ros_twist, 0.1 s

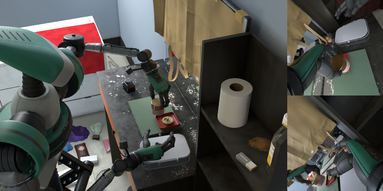R 436 165 148, 17 99 1, 99 -17 0, 82, tips 15 -1 125, 24 95 125, 7 95 126, -10 40 66, -22 39 60. L 406 391 123, 1 0 -100, -72 70 0, 51, tips 15 -12 124, 24 -79 125, 6 -78 125, -10 -43 56, -22 -42 51. Camera 560 -886 1181, -13 77 -62, 99 14 -4

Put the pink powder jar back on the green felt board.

right_twist: {linear: {x: 0.000, y: 0.000, z: 0.000}, angular: {x: 0.00, y: 0.00, z: 0.00}}
right_gripper: {position: 0.082}
right_thumb: {thumb_x: 0.000, thumb_y: 0.000, thumb_z: 0.000}
right_index: {index_x: 0.000, index_y: 0.000, index_z: 0.000}
right_middle: {middle_x: 0.000, middle_y: 0.000, middle_z: 0.000}
right_ring: {ring_x: 0.000, ring_y: 0.000, ring_z: 0.000}
right_little: {little_x: 0.000, little_y: 0.000, little_z: 0.000}
left_twist: {linear: {x: -0.042, y: 0.123, z: -0.051}, angular: {x: -0.02, y: 0.00, z: 1.00}}
left_gripper: {position: 0.036}
left_thumb: {thumb_x: 0.000, thumb_y: 0.000, thumb_z: 0.000}
left_index: {index_x: 0.000, index_y: 0.000, index_z: 0.000}
left_middle: {middle_x: 0.000, middle_y: 0.000, middle_z: 0.000}
left_ring: {ring_x: 0.000, ring_y: 0.000, ring_z: 0.000}
left_little: {little_x: 0.000, little_y: 0.000, little_z: 0.000}
